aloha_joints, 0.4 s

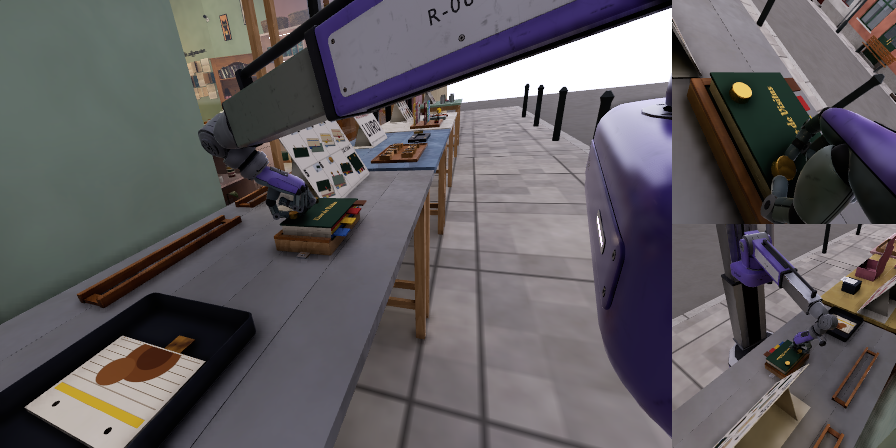R joints 5 78 201 -27 -103 133, 645 -147 860, 1 0 -100, -74 -67 -1, 4, tips 18 30 104, 18 64 105, 7 33 70, -8 28 64, -17 31 57. Torso joints 700. Base. Camera 176 306 1107, 57 -73 -39, -81 -57 -12
[0.092, 1.366, 0.201, -0.471, -1.798, 2.315, 0.04, 0.018, 0.030, 0.104, 0.018, 0.064, 0.105, 0.007, 0.033, 0.070, -0.008, 0.028, 0.064, -0.017, 0.031, 0.057, 0.700, 0.000, 0.000, 0.000]

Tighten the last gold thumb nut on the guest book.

[0.139, 1.376, 0.236, -0.295, -1.950, 2.643, 0.00, 0.019, 0.039, 0.100, 0.020, 0.053, 0.099, 0.007, 0.032, 0.071, -0.008, 0.028, 0.064, -0.017, 0.031, 0.058, 0.700, 0.000, 0.000, 0.000]
